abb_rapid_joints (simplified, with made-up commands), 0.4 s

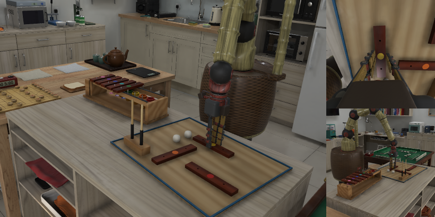R joints -30 22 41 90 0 26 -62, 486 262 34, -1 -1 -100, 100 3 -1, 33. Torso joints 266. Base. Camera 1350 944 607, -61 -70 -38, -76 64 5
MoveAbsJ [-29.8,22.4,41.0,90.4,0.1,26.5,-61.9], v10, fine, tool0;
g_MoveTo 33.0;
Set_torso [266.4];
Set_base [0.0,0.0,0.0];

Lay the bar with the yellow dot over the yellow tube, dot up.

MoveAbsJ [-28.7,17.4,39.9,93.6,-0.5,29.1,-60.2], v150, fine, tool0;
g_MoveTo 0.0;
